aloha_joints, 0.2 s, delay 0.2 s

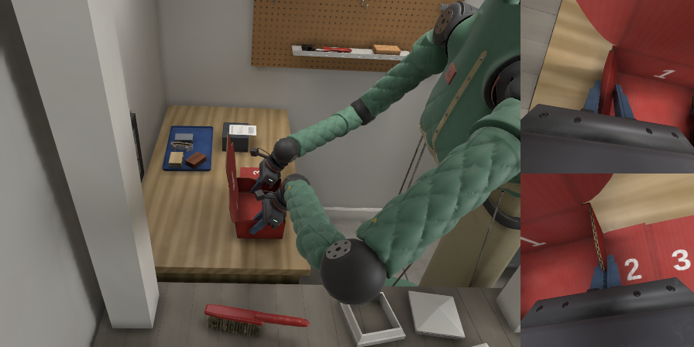R joints 17 32 -47 110 12 -77 48, 677 -124 800, 50 3 -87, 7 -100 0, 3. L joints 65 37 -108 113 19 -73 102, 668 93 825, 58 3 -82, 7 -100 1, 23. Torso joints 846. Base. Camera 663 1015 1771, 0 -79 -62, -100 -4 6
[1.128, 0.651, -1.883, 1.974, 0.326, -1.270, 1.780, 0.21, 0.304, 0.556, -0.825, 1.927, 0.215, -1.338, 0.842, 0.02, 0.846, 0.000, 0.000, 0.000]

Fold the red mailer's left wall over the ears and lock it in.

[1.123, 0.667, -1.886, 1.972, 0.320, -1.255, 1.772, 0.09, 0.300, 0.556, -0.827, 1.924, 0.205, -1.322, 0.843, 0.00, 0.845, 0.000, 0.000, 0.000]
